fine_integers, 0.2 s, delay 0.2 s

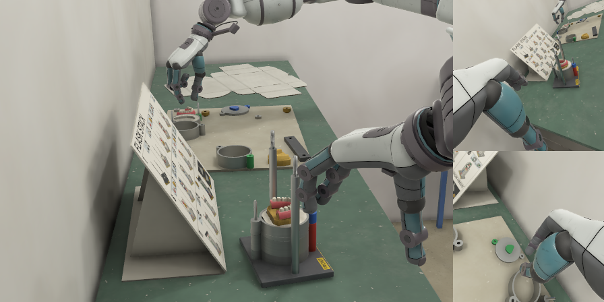R 791 -505 148, 0 0 -100, 85 52 0, 9, tips 22 37 153, 24 79 155, 9 54 93. L 551 501 262, 3 -23 -97, -66 73 -19, 119, tips 22 14 152, 30 -130 154, 6 -130 154. Base. Camera 734 1163 620, -3 -93 -36, -100 4 -4
79118,-50531,14774,15298,27410,34,900,2178,3713,15307,2351,7903,15483,859,5402,9264,55128,50145,26198,10824,-28702,3452,11900,2152,1361,15192,2991,-12962,15359,582,-13014,15447,0,0,0

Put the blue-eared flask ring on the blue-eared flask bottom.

80915,-56659,10513,14569,27764,-123,882,2195,3747,15308,2315,7908,15533,857,5407,9279,55124,50143,26180,10818,-28695,3453,11900,2152,1361,15192,2991,-12960,15360,581,-13013,15447,-12,-7,0
